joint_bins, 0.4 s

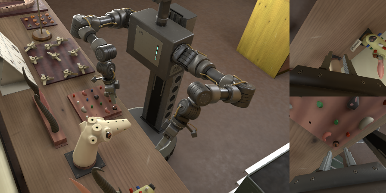R joints 101 -3 -96 93 -69 18 51, 434 90 89, -15 23 -96, -68 -73 -6, 37. L joints 137 74 -122 105 -71 5 51, 531 512 204, 50 -9 -86, 82 35 45, 34. Torso joints 648. Base. Camera 1166 901 1162, -56 -46 -68, -72 68 13

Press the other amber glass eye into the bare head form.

129 109 115 107 123 135 105 86 128 128 128 128 128 128 128 79 128 128 128 128
